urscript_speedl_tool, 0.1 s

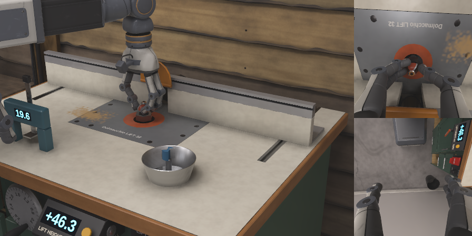R -245 247 480, 0 100 0, 54 0 84, 126, tips 0 -75 146, 12 74 147, -12 74 147. L -89 468 1150, 1 100 -2, -84 2 55, 18, tips 0 19 144, 12 -12 145, -12 -20 146. Camera 504, -1 40 92, 100 1 0

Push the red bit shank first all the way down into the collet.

speedl(in_tool([0.000, 0.000, 0.000, 0.00, 0.00, 0.00]), a=5) # right
rq_move(0) # right
set_thumb([0.000, 0.000, 0.000]) # right
set_index([0.000, 0.000, 0.000]) # right
set_middle([0.000, 0.000, 0.000]) # right
speedl(in_tool([0.000, 0.000, 0.000, 0.00, 0.00, 0.00]), a=5) # left
rq_move(247) # left
set_thumb([0.000, 0.257, 0.172]) # left
set_index([0.000, -0.185, 0.104]) # left
set_middle([0.000, -0.236, 0.122]) # left
